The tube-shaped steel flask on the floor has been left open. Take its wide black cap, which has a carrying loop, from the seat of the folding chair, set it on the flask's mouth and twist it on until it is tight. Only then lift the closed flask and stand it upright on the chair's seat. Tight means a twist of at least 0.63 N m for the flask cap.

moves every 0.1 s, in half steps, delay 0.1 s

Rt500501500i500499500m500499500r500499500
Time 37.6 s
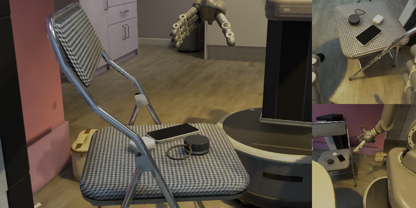C518 R533556592476564427404497529152t500408676i530590678m500590678r470590678e578417646

R498504490502500500500t500509500i500491500m500491500r500491500
R497508474504502498500t500512500i500488500m500488500r500488500
R496518448508504494500t500511499i500489499m500489499r500489499
R493526422514506493500t500508499i500490499m500490499r500490499
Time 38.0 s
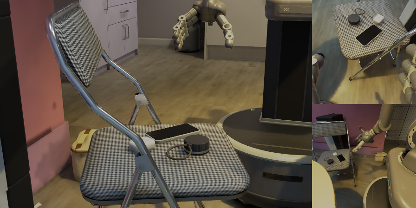C518 R532557588476566429405498530139t500417677i530580679m500580679r470580679e577417644

R490532403518506493500t500507500i500489500m500489500r500489500
R489534393518506493500t500507500i500488500m500488500r500488500
R489536393518508493500t500507500i500488500m500488500r500488500e491520430
R491534393520508495500t500507500i500490500m500490500r500490500e493524430
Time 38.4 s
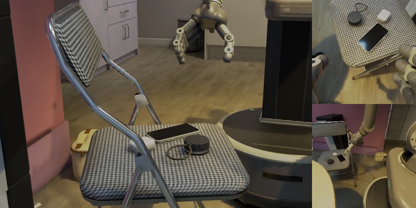C518 R530565566478576439406500534118t500425676i530567678m500567678r470567678e576420631

R491534391520508495500t500508499i500495500m500495500r500495500e493528426
R489534391518510495500t500508499i500497500m500497500r500497500e491536426
R489536391518510495500t500509499i500498500m500498500r500498500
R489534393520508495500t500504501i500495500m500495500r500495500
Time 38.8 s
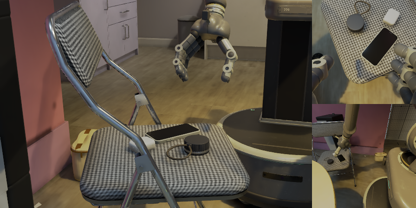C518 R528574543478585452408499540102t500434676i530560678m500560678r470560678e573427616

R489534393520508495500t500502500i500499500m500499500r500499500
R489534395518508495500t500505500i500497500m500497500r500497500
R490530407514508497500t500515500i500494500m500494500r500494500
R491524426512506499500t500502500i500501500m500501500r500501500e494552444
